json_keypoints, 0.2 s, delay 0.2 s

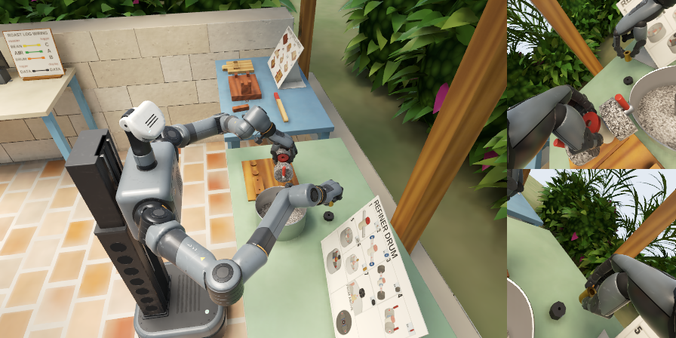R 684 -102 151, 30 17 -94, 81 48 34, 15, tips 16 30 123, 25 61 125, 6 62 124, -13 42 57. L 549 106 185, 1 0 -100, -99 12 -1, 35, tips 16 -20 124, 26 -71 125, 6 -72 125, -14 -42 57. Base. Camera 325 -835 1011, 8 73 -67, 99 -12 -2
{"right": {"points": [648.4, -123.0, 263.3, 670.0, -110.4, 144.7, 698.2, -93.6, 156.7], "thumb": [16.4, 30.1, 123.4], "index": [24.8, 61.0, 124.6], "middle": [5.6, 62.1, 124.0], "ring": [-13.5, 41.9, 56.6]}, "left": {"points": [547.8, 106.0, 305.2, 521.7, 109.6, 185.0, 576.0, 103.3, 185.5], "thumb": [16.3, -20.5, 123.6], "index": [25.7, -71.2, 124.9], "middle": [5.6, -72.1, 125.0], "ring": [-13.5, -42.4, 56.9]}, "base": [0.0, 0.0, 0.000]}

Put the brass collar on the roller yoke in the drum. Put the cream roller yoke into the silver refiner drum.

{"right": {"points": [602.9, -145.5, 282.7, 629.2, -129.6, 166.3, 645.6, -119.9, 173.1], "thumb": [18.7, 47.7, 117.6], "index": [23.8, 51.9, 121.6], "middle": [5.6, 54.9, 121.0], "ring": [-13.3, 41.7, 56.8]}, "left": {"points": [527.6, 12.2, 331.6, 508.2, 16.4, 211.6, 547.0, 8.0, 211.6], "thumb": [20.0, -54.1, 112.7], "index": [23.8, -53.1, 119.8], "middle": [5.6, -54.6, 118.5], "ring": [-13.4, -42.8, 56.5]}, "base": [0.0, 0.0, 0.001]}
